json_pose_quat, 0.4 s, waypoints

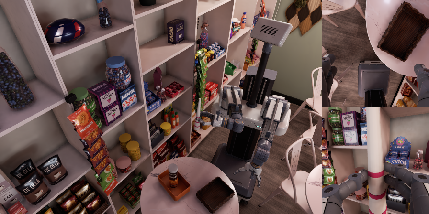R 558 -252 1298, 16 -99 2, -99 -16 1, 23, tips 0 -19 145, 12 20 146, -12 21 146. L 668 128 1025, 4 -11 -99, 2 -99 11, 126, tips 0 75 145, 12 -74 147, -12 -74 147. Camera 1549 85 2254, -65 -41 -64, -49 87 -5
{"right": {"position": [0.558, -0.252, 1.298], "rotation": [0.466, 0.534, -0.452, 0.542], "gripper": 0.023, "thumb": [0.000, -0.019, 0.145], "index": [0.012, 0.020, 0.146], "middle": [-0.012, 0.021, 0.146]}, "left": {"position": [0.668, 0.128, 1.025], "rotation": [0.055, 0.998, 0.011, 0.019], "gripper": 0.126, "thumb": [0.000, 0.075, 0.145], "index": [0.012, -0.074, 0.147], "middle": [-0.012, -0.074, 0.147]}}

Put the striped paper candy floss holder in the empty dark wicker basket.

{"right": {"position": [0.595, -0.199, 1.215], "rotation": [0.423, 0.569, -0.412, 0.573], "gripper": 0.008, "thumb": [0.000, -0.011, 0.142], "index": [0.012, 0.014, 0.144], "middle": [-0.012, 0.015, 0.144]}, "left": {"position": [0.668, 0.138, 1.026], "rotation": [0.062, 0.998, 0.016, 0.020]}}
